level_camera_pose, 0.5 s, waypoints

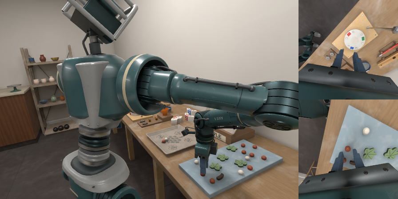R 182 469 602, 0 100 1, 49 0 87, 29. L -160 306 1369, 1 100 0, 53 -1 85, 30. Base. Camera 528, -2 27 96, 100 8 0
R546617400500600501549500587029 L460576592501600500553499585030 B500500500

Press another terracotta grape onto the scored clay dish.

R545623401500600501549500587025
